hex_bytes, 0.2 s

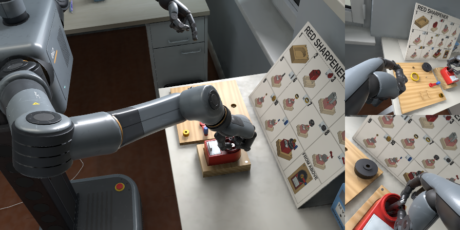R 114 738 596, -5 100 -4, 98 6 21, 4, tips 18 31 108, 25 57 109, 6 45 63, -14 43 57. L -34 624 981, -18 58 -80, -94 -35 -5, 0, tips 35 -77 94, 29 -110 121, 6 -40 65, -13 -37 60. Base. Camera 1690, -5 71 70, 100 7 0

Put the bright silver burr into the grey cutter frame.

7FF7FB7A7800800800E0B7FF7C77FE80F8567FF8007FA82A7FF7F3834800800800800800800FFF800800800800800800800800800800800800800800800
